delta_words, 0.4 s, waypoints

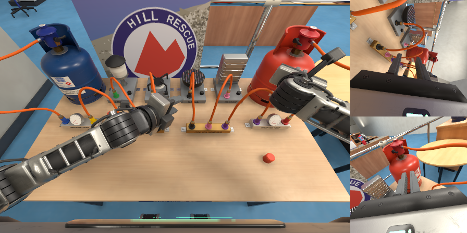R 386 283 371, 64 25 72, 75 1 -67, 9. L 3 352 299, 55 45 71, 39 -89 26, 37. Base. Head 0 54. Camera 1323, 0 81 58, 100 0 0

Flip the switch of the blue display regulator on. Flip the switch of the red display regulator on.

R right 11 up 31 away 44 tipaway 1 cw 8 tipright 1 close 2 L left 73 up 48 away 62 tipaway 12 ccw 19 tipleft 14 B500500500
